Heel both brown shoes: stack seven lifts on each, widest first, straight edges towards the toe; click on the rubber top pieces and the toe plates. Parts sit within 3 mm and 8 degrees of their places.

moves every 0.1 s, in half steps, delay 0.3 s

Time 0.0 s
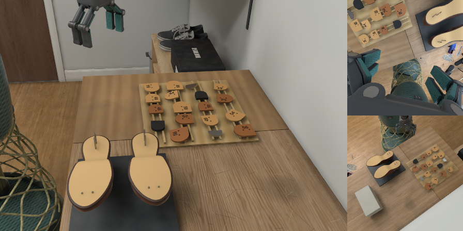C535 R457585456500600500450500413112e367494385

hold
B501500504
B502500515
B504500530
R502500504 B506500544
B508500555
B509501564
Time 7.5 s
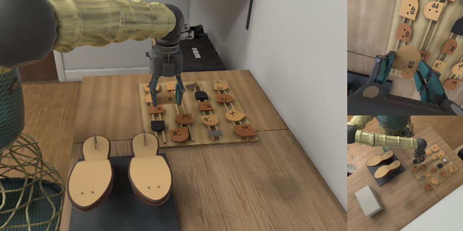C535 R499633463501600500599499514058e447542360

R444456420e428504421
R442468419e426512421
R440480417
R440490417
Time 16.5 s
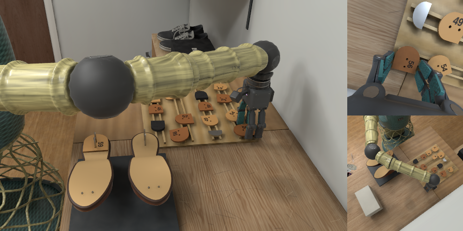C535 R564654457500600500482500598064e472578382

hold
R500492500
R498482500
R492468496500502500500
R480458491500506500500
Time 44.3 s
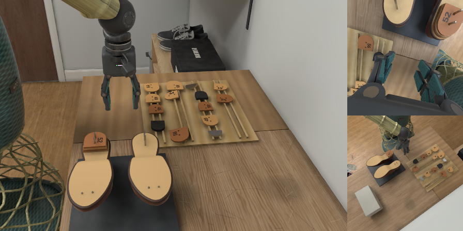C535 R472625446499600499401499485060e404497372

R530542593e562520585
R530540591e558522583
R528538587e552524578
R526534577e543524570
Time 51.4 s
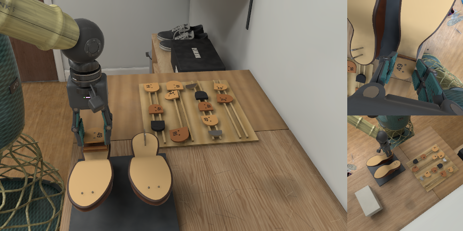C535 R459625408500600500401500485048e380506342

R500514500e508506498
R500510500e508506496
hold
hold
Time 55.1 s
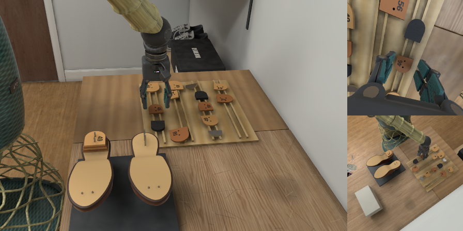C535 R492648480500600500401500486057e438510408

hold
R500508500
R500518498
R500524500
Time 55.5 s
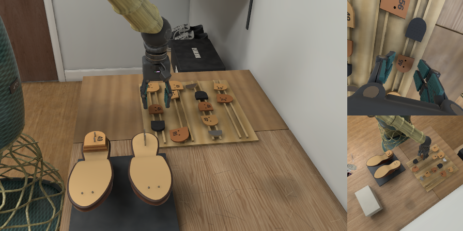C535 R492648481500600500401500486057e438510409

R500524500
R500518500
R500512500
hold
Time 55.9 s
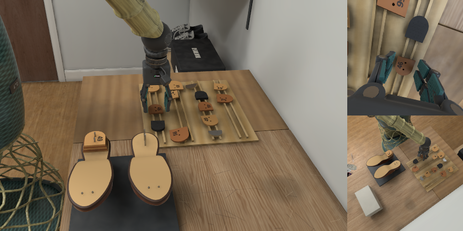C535 R492652480500600500401500486057e440511410

R498502500
R498500500500500500478
hold
hold
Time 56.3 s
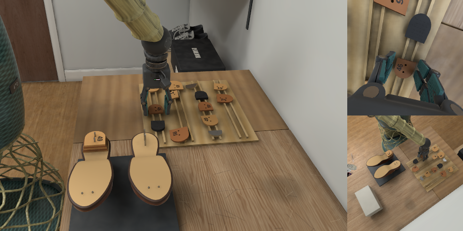C535 R492654480500600500401500486057e441512411

hold
hold
hold
R500492502
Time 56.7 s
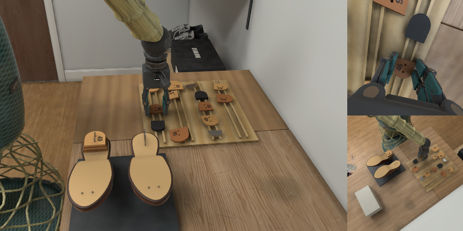C535 R492654480500600500401500485046e441512411

R500482500e495496488
R498468492e487488477
R491456480e474480467
R482450461e462474452
R471450441e453470436
R467450425e444470424
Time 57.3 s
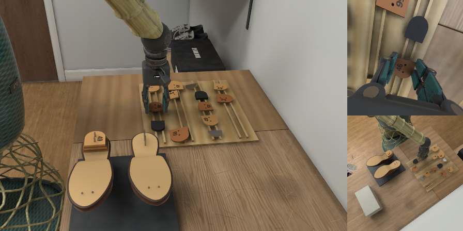C535 R492649479500600500401500486045e437510407

R464452416e438472419
R462454414e434476417
R460452414e430480417
R460452414e426484417
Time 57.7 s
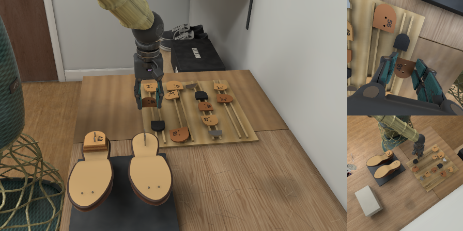C535 R486639468501600501401501485045e428504396

R462452414e424490417
R462456414e422496417
R462460412e420502420
R462470412e424506425
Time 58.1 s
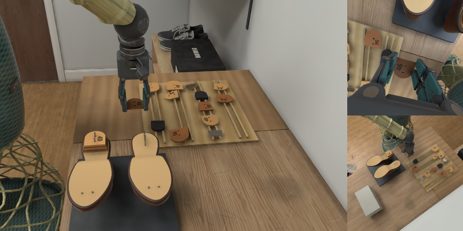C535 R476627446501600501401501485045e408499372

R464482418e431510431
R467492425e441514441
R471498431e447516446
R473502441e456516456
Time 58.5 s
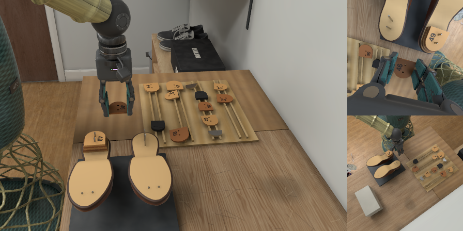C535 R469620429501600501401501485045e394500358

R480504451e462514466
R484506463e473510475
R489508472e483508483
R493510484e494504492
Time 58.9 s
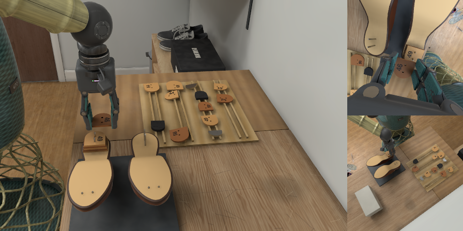C535 R461620413500600501401500485045e380505343

R496508494e500502498
R498504498e500500502
R500502500
hold
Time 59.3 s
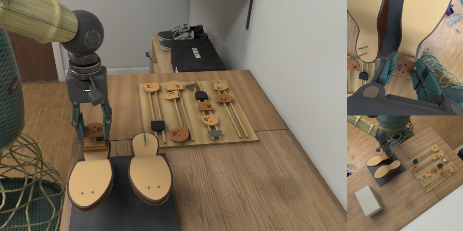C535 R459621408500600500401500485045e377506341

hold
R500502502
R500506502
R500508502
R500510500
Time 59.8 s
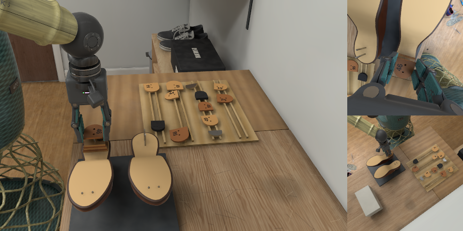C535 R459622407500600500401500485045e378506341

R500510500
R500508500
hold
R498502502
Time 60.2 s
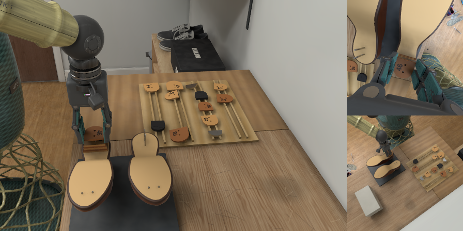C535 R459624408500600500401500485045e379506341

Re502504496
hold
hold
R500502500
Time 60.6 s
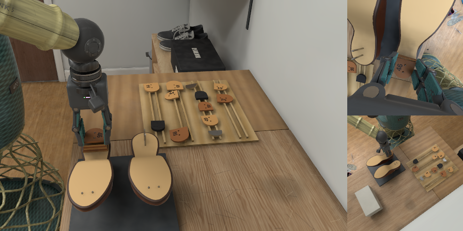C535 R459625408500600500401500485045e379506342

R500506500
R500508500
R500506502
hold
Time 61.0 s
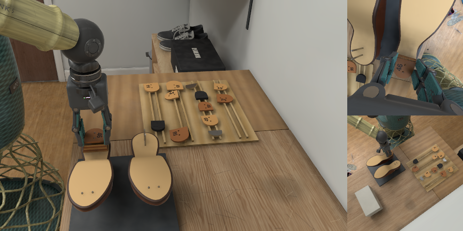C535 R459626408500600500401500485045e380507341

hold
hold
R500500500500500500513
hold
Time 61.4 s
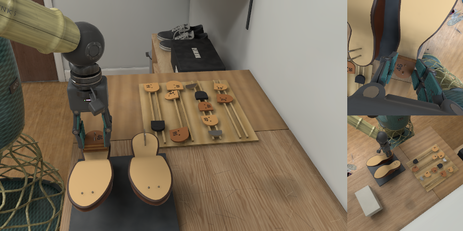C535 R459627408500600500401500485045e380507341

hold
hold
R500494500
R500486500
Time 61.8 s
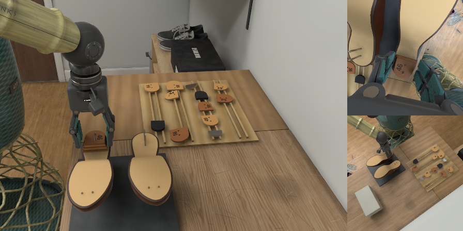C535 R459627408500600500401500485059e380507341

R502478506500500500496
R509468514500498500500e496496502
R519468527500494500500e513494511
R532480543500488500500e539492526
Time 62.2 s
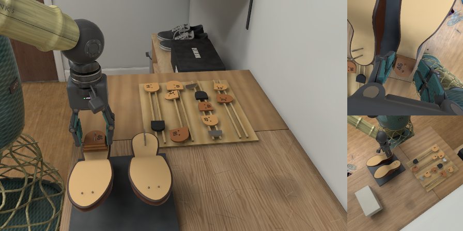C535 R459625408500600500401500485059e379506341

R547490562500482500500e564492541
R558496575500478500500e578496550
R560502581500476500500e587500556
R562504585500476500500e589504558
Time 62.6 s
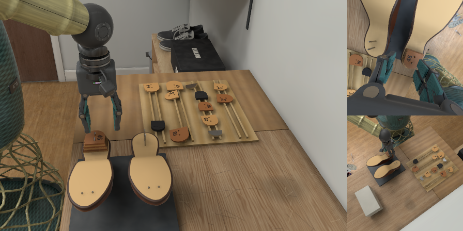C535 R464619415500600500402500479055e383505344

R564508585502476500500e587508558
R564516585502474500500e585514560
R564522583502474498500e585518560
R564524583502476498500e583524560
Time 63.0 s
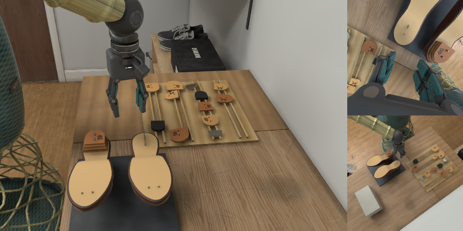C535 R478619433499600499408499462055e402504357

R562526583502476498500e579528562
R562528583502474498500e577532563
R562526583500474498500e575536563
R562528581500476500500
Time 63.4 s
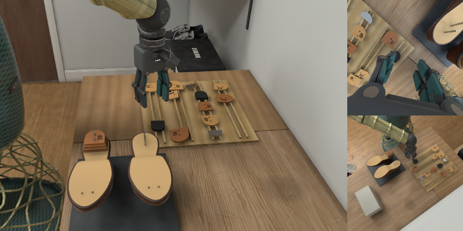C535 R492624451499600500417499445055e421508371

R564528581502476500500
R564528583502474498500e563544565
R562526583502474498500e561548565
R562528581500476498500e557550567
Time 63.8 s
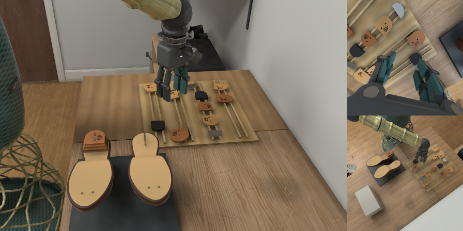C535 R508631471499600500430499428055e441518389

R564528581500476498500e553554570
R564528583502474498500e551558570
R562526581502474498500e545558570
R560526579502476498500e541558572
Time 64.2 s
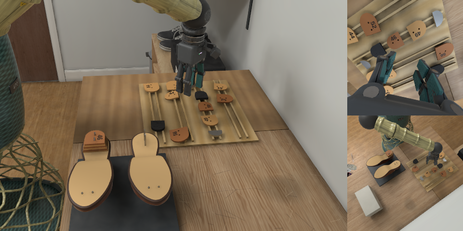C535 R520636487499600499443499418055e452526400

R558526575500476498500e537560570
R553522568500474498500e531558565
R547520558502474498500e525552557
R540516548502476498500e518546547
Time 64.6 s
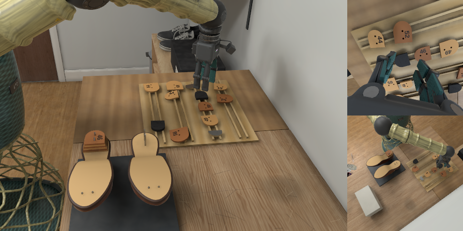C535 R534642505499600500460499408055e463540416

R532512541500476496500e516540539
R526510533500476498500e511534532
R519508523500480498500
R513506513500488498500
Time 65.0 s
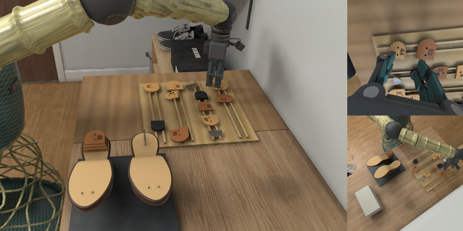C535 R544646518499600500481500402055e469554431

R506500508500494498500
hold
R500500500
hold
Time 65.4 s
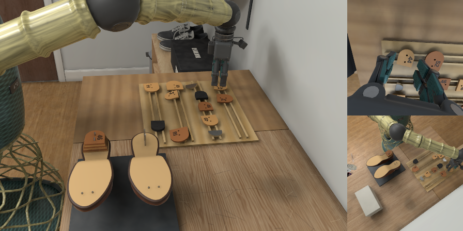C535 R547648522500600500491500400055e471558435

hold
R498508500500498500500
R496516498
R496524498
R498524500
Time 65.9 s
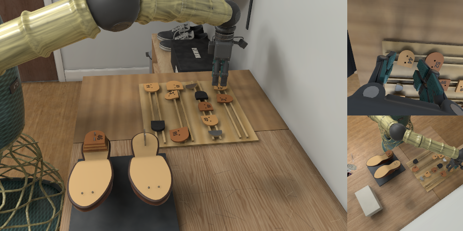C535 R547648522500600500492500400055e471558436

R498520500
R500514500
R500506500
hold
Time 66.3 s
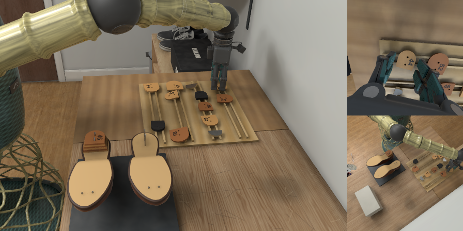C535 R547653522500600500493500400055e471559436

R500500500500500500478
hold
hold
hold
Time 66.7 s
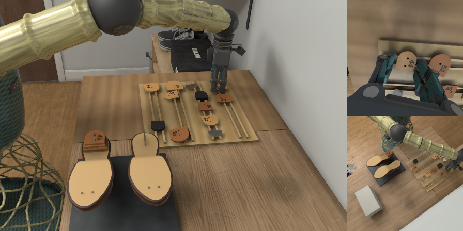C535 R547654522500600500493500400055e471560436

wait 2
R498492500
R498482498500498500500
R494468492e497486482
R487462483500494500500
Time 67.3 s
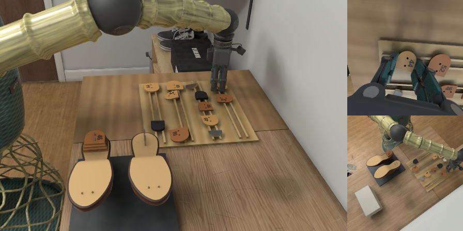C535 R547654522500600500493500400043e471560436

R472462463500486500500
R457464446500478502500
R447468428500470502500e484458409
R442472419500466502500
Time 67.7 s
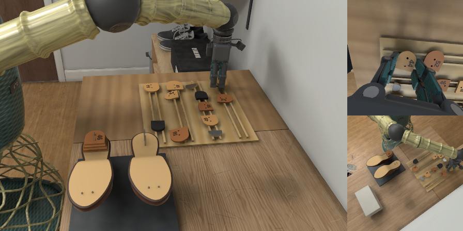C535 R545648520500600500495500400043e470557432

R438472415500464502500
R436470415500462502500e471466397
R436470415500464502500e469474397
R438472415498464502500e465478399
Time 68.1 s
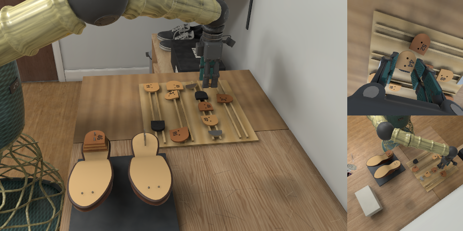C535 R534641505501600500516500401043e466546414

R436472417498464502500e463482402
R436472417498464502500e459484402
R438472415500462502500e455488402
R438472415500462502500e452494404
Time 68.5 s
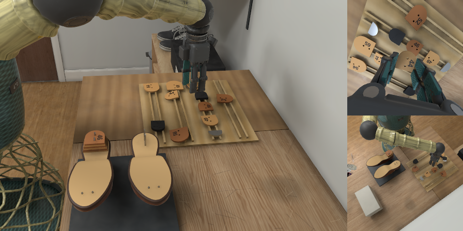C535 R518634485501600500546500411043e456538385

R436472415498464502500e448498404
R438472417498464502500e446502406
R438472417498464502500e444506406
R438472415498464502500e438510407
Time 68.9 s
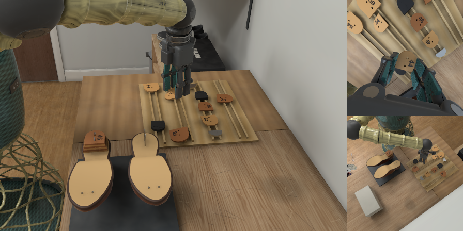C535 R506629469501600501566500425043e448536369

R436474415498464502500e436516409
R436478415500462502500e432522409
R436484413500462502500e430530411
R438490413498464502500e428536413
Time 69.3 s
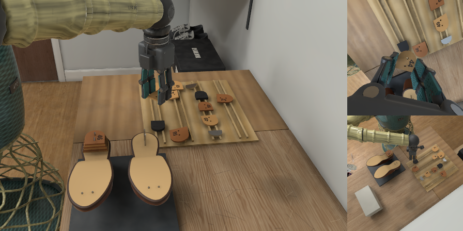C535 R492623450501600500584500446043e435537348

R438496417498464502500e430540421
R442498423498464502500e431544427
R449500430498464500500e435546435
R453500438498464500500e441546443
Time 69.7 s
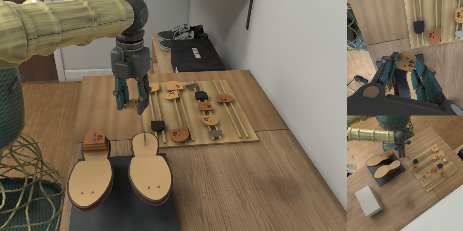C535 R478619431501600501596500471043e418544328

R460502448498466502500
R466504456498472502500
R474508465500482502500
R481510473500490502500
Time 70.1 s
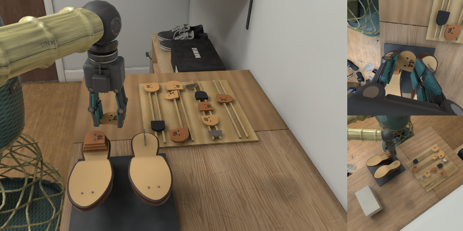C535 R466619416501600500600499499043e403554313

R489510484
R496508494
R500504500498500500500
hold
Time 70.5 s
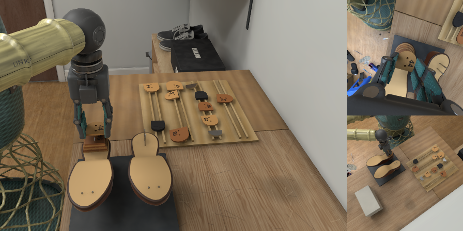C535 R459621408500600501599500514043e395561306

hold
hold
R498502502
R498506502
